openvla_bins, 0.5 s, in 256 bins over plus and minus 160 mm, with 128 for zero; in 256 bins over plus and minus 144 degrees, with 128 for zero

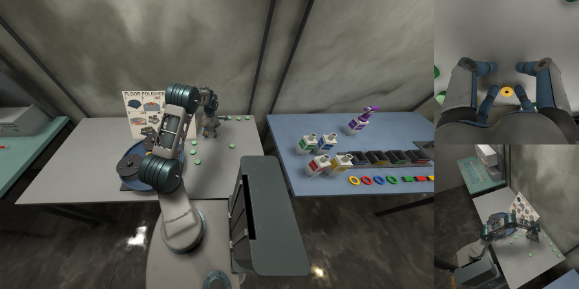R -41 -77 983, 0 62 78, -75 52 -41, 57, tips 0 -38 157, 37 0 157, 0 38 157, -38 0 157. Base. Head -90 52. Camera 744, 0 -62 -79

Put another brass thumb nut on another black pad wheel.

116 128 128 128 128 128 91 128 128 128 127 128 128 128 127 129 128 128 129 128 128 128 128 128
